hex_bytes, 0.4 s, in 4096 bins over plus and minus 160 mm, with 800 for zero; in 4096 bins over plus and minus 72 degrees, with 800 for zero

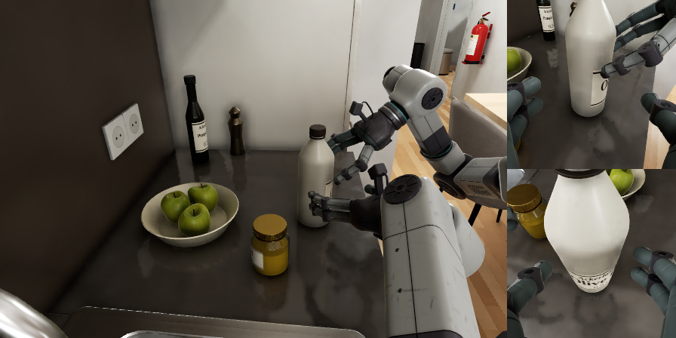R 156 358 651, -76 64 -12, -16 0 99, 82, tips 0 -49 146, 12 50 147, -12 50 147. L 156 362 541, -29 29 91, 95 1 30, 103, tips 0 61 145, 12 -59 147, -12 -60 147. Camera 492, -2 48 88, 100 4 0

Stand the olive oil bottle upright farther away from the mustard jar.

8B57F990B8008008006A68008077FD8007B77FC8007B27FD8008008008008008002DB800800800800800800800800800
